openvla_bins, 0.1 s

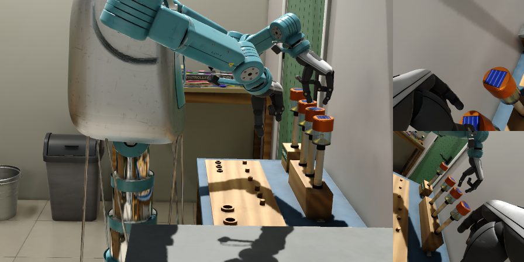R 173 -18 1411, 12 88 45, 58 -43 69, 46, tips 15 5 124, 15 88 126, 6 43 74. L 341 -90 1685, 0 97 25, -92 -10 39, 16, tips 15 -25 125, 15 -69 126, 6 -44 74. Base. Camera 1404, 3 -97 -26

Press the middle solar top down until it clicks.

128 128 128 128 128 128 121 128 128 128 128 128 128 128 128 128 128 132 131 128 128 128 44 128 128 128 128 128 128 128 128 128 128 128 128
